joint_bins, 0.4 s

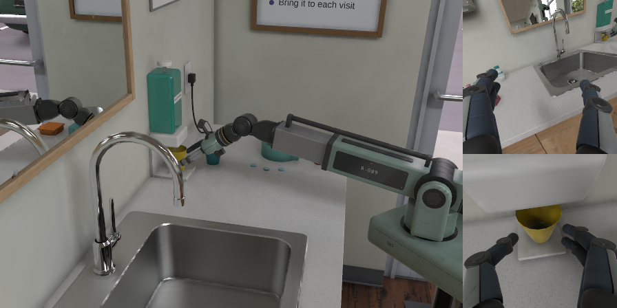R joints 58 97 138 7 -43 81, 469 -793 60, 50 -63 -59, -78 -62 0, 70, tips 0 -44 145, 12 44 147, -12 43 147. L joints 26 97 128 85 -86 -11, 662 203 186, 51 -86 -7, -83 -47 -31, 126, tips 0 75 145, 12 -74 147, -12 -74 147. Torso joints 537. Camera 1155 544 754, -49 -77 -41, -85 53 2

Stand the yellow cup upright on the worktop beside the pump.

127 126 143 128 130 128 119 128 132 128 128 124 128 128 125 128 128 128 128 128 128 128 255 128 128 128 128 128 128 128 128 128 128
